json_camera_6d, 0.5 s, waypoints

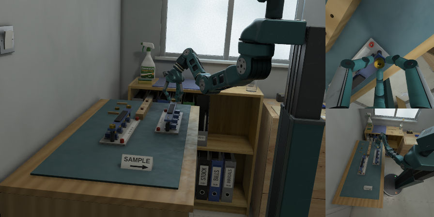R 62 -54 1885, -4 96 27, 99 0 15, 34, tips 0 -26 153, 21 12 152, -22 13 152. Base. Camera 1409, 5 -96 -27
{"arm": {"position": [0.062, -0.054, 1.885], "rotation": [-0.140, -0.272, 0.952, 0.989, 0.004, 0.146], "gripper": 0.034, "thumb": [0.000, -0.026, 0.153], "index": [0.021, 0.012, 0.152], "middle": [-0.022, 0.013, 0.152]}, "base": [0.000, 0.000, 0.000]}

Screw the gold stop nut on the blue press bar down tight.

{"arm": {"position": [0.061, -0.055, 1.885], "rotation": [-0.545, -0.249, 0.800, 0.837, -0.104, 0.538], "gripper": 0.035, "thumb": [0.000, -0.026, 0.153], "index": [0.022, 0.013, 0.153], "middle": [-0.023, 0.013, 0.152]}, "base": [0.000, 0.000, 0.000]}
